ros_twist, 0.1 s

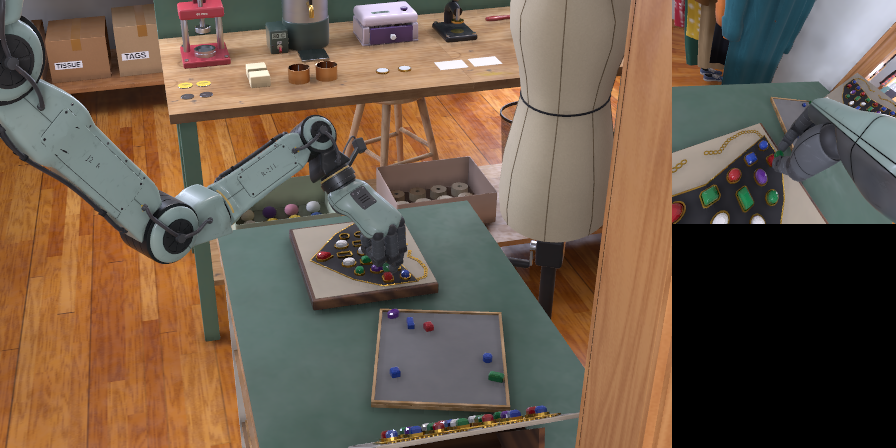R 685 113 68, 13 0 -99, 35 -94 5, 3, tips 19 41 149, 22 72 150, 8 53 85, -13 49 75. Camera 53 -1232 993, 32 81 -49, 92 -39 -3

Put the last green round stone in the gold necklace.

twist: {linear: {x: -0.013, y: 0.274, z: -0.001}, angular: {x: -0.02, y: -0.02, z: 0.24}}
gripper: {position: 0.000}
thumb: {thumb_x: 0.000, thumb_y: 0.000, thumb_z: 0.000}
index: {index_x: 0.000, index_y: 0.000, index_z: 0.000}
middle: {middle_x: 0.000, middle_y: 0.000, middle_z: 0.000}
ring: {ring_x: 0.000, ring_y: 0.000, ring_z: 0.000}
